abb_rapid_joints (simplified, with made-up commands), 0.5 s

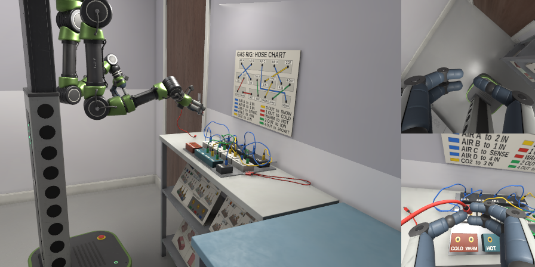R joints 11 -8 118 41 -69 58, 583 -252 1055, 82 -18 -55, -9 -98 19, 1, tips 0 -10 129, 12 11 132, -12 5 129. L joints 26 -14 140 27 -110 100, 359 341 1057, 11 33 -94, 48 -84 -24, 16, tips 0 17 130, 12 -16 131, -12 -16 130. Torso joints 743. Base. Camera -283 -1559 1334, 54 81 -24, 84 -54 3
T_ROB_R: MoveAbsJ [10.8,-8.0,118.3,40.7,-69.2,57.6], v10, fine, tool0;
T_ROB_R: g_MoveTo 0.8;
T_ROB_R: Set_thumb [0.0,-9.8,128.7];
T_ROB_R: Set_index [11.5,10.9,131.7];
T_ROB_R: Set_middle [-11.5,5.2,128.7];
T_ROB_L: MoveAbsJ [25.8,-14.0,140.4,27.2,-109.5,100.2], v10, fine, tool0;
T_ROB_L: g_MoveTo 16.1;
T_ROB_L: Set_thumb [0.0,17.1,129.8];
T_ROB_L: Set_index [11.5,-16.0,130.7];
T_ROB_L: Set_middle [-11.5,-16.1,130.5];
Set_torso [742.9];
Set_base [0.0,0.0,0.0];

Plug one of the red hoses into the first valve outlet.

T_ROB_R: MoveAbsJ [16.5,-3.1,101.0,52.4,-62.5,66.8], v200, fine, tool0;
T_ROB_R: g_MoveTo 0.0;
T_ROB_R: Set_thumb [0.0,-7.4,128.0];
T_ROB_R: Set_index [11.5,2.9,125.8];
T_ROB_R: Set_middle [-11.5,5.1,128.2];
T_ROB_L: Set_thumb [0.0,17.6,130.0];
T_ROB_L: Set_index [11.5,-15.5,131.1];
T_ROB_L: Set_middle [-11.5,-15.3,130.9];
Set_base [0.0,-0.2,0.0];
